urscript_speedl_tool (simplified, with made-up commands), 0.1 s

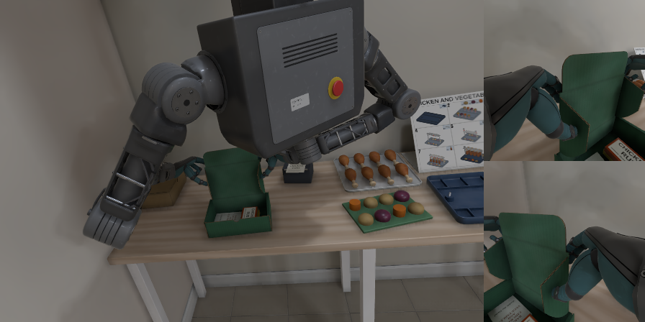R -25 499 966, -68 72 13, -19 -34 92, 53, tips 13 12 124, 24 80 126, 6 80 125, -10 40 66. L -223 498 978, 68 73 4, -31 34 -89, 53, tips 14 -13 125, 24 -81 126, 6 -80 125, -10 -40 66. Base. Camera 680, -8 42 90, 98 18 0

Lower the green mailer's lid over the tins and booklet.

right: speedl(in_tool([0.028, -0.039, 0.016, 0.16, 0.23, -0.49]), a=5)
right: rq_move(119)
right: set_thumb([0.000, 0.000, 0.000])
right: set_index([0.000, 0.000, 0.000])
right: set_middle([0.000, 0.000, 0.000])
right: set_ring([0.000, 0.000, 0.000])
left: speedl(in_tool([0.021, 0.041, 0.013, -0.17, 0.19, 0.51]), a=5)
left: rq_move(120)
left: set_thumb([0.000, 0.000, 0.000])
left: set_index([0.000, 0.000, 0.000])
left: set_middle([0.000, 0.000, 0.000])
left: set_ring([0.000, 0.000, 0.000])
set_base([0.000, 0.000, 0.00])
